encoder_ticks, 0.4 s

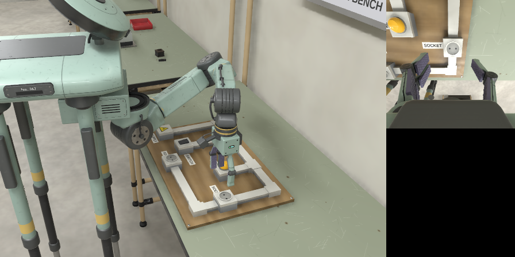R joints -29 110 67 125 -120 -95 -112, 488 -225 138, 0 -1 -100, 18 -98 1, 86. Torso joints 612. Base. Camera 219 -1154 876, 16 84 -52, 98 -18 0
1719,3305,2805,3472,682,962,770,86,612,0,0,2048

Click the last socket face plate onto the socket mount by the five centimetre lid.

1709,3323,2754,3459,636,929,768,90,612,0,0,2048
